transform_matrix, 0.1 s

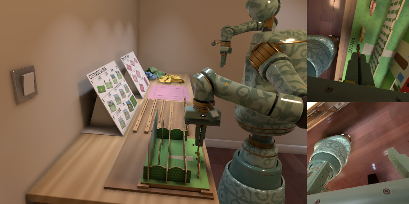R 283 -384 231, -1 0 -100, 0 -100 0, 110. L 246 525 93, 0 0 -100, 96 29 0, 3. Base. Camera 143 1210 461, 35 -88 -32, -92 -39 3
right matrix: 1.000 -0.004 -0.009 0.283 -0.004 -1.000 -0.002 -0.384 -0.009 0.002 -1.000 0.231; gripper: 0.110
left matrix: -0.287 0.958 0.001 0.246 0.958 0.287 0.000 0.525 0.000 0.001 -1.000 0.093; gripper: 0.003
base: 0.000 0.000 0.000

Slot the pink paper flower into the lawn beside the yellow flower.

right matrix: 1.000 -0.004 -0.009 0.283 -0.004 -1.000 -0.001 -0.384 -0.009 0.001 -1.000 0.231
left matrix: -0.287 0.958 0.002 0.246 0.958 0.287 0.000 0.525 -0.001 0.002 -1.000 0.090; gripper: 0.000
